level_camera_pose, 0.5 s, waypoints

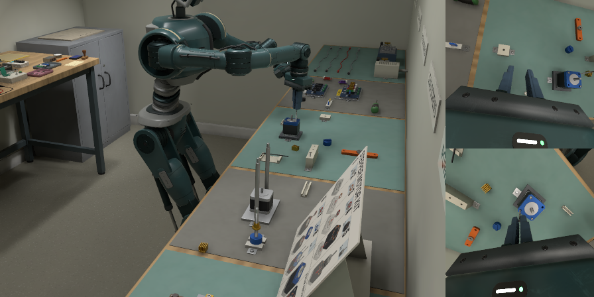R 282 578 1749, 0 100 0, -51 0 86, 5. L 318 565 1972, 61 74 -28, -42 0 -91, 26. Base. Camera 714, 0 40 92, 100 0 0
R570645687500600500449500586005 L580641743561574472458500409026 B500500500

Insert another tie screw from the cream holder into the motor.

R570645688499600498449501586000
